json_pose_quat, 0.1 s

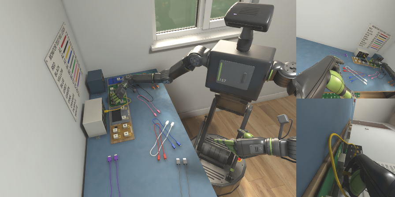R 336 -740 34, 68 -56 -48, 69 71 14, 1, tips 14 35 106, 18 57 110, 7 45 63, -10 43 56, -22 42 51. L 447 82 288, -49 -71 -50, -82 57 0, 72, tips 15 12 123, 15 -106 124, 6 -43 75, -10 -40 66, -22 -39 60. Base. Camera 976 112 898, -60 -47 -65, -56 83 -9
{"right": {"position": [0.336, -0.740, 0.034], "rotation": [0.490, 0.356, 0.785, -0.132], "gripper": 0.001, "thumb": [0.014, 0.035, 0.106], "index": [0.018, 0.057, 0.110], "middle": [0.007, 0.045, 0.063], "ring": [-0.010, 0.043, 0.056], "little": [-0.022, 0.042, 0.051]}, "left": {"position": [0.447, 0.082, 0.288], "rotation": [0.441, 0.403, -0.767, 0.234], "gripper": 0.072, "thumb": [0.015, 0.012, 0.123], "index": [0.015, -0.106, 0.124], "middle": [0.006, -0.043, 0.075], "ring": [-0.010, -0.040, 0.066], "little": [-0.022, -0.039, 0.060]}, "base": [0.000, 0.000, 0.000]}

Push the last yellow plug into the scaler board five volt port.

{"right": {"position": [0.335, -0.740, 0.026], "rotation": [0.494, 0.353, 0.783, -0.135], "gripper": 0.000, "thumb": [0.021, 0.057, 0.092], "index": [0.024, 0.034, 0.092], "ring": [-0.010, 0.043, 0.055], "little": [-0.022, 0.042, 0.052]}, "left": {"position": [0.448, 0.082, 0.288], "ring": [-0.010, -0.040, 0.067], "little": [-0.021, -0.040, 0.060]}}
